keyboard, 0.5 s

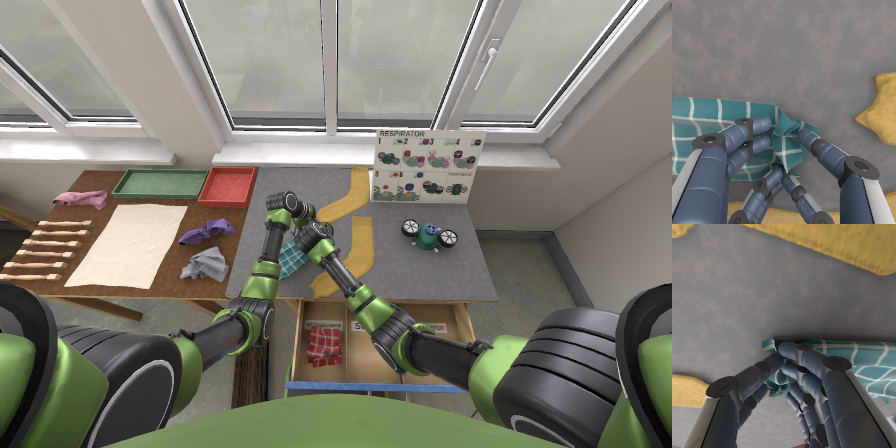R -72 816 422, -20 97 14, -61 -1 -79, 0, tips 0 -9 145, 12 3 146, -12 3 147. L -114 819 473, -2 99 -10, 80 7 60, 28, tips 0 23 145, 12 -22 146, -12 -22 147. Base. Head 0 57. Camera 1601, 0 84 54, 100 0 0

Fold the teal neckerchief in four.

L> d5 w4 x1 index 0 2 0 middle 0 1 0
